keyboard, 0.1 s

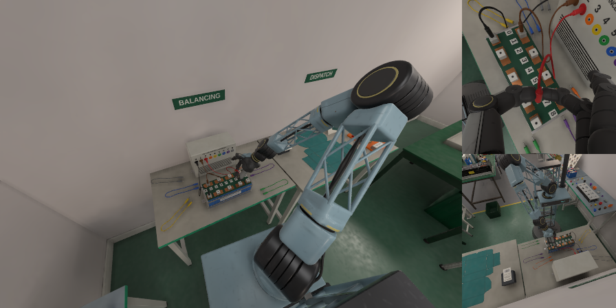R 33 760 602, -55 83 11, 11 -6 99, 5, tips 0 -16 156, 30 96 176, 0 13 158, -30 96 176. Camera 953, 0 71 71, 100 0 0

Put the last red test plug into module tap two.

> a11 r2 s10 j3 x5
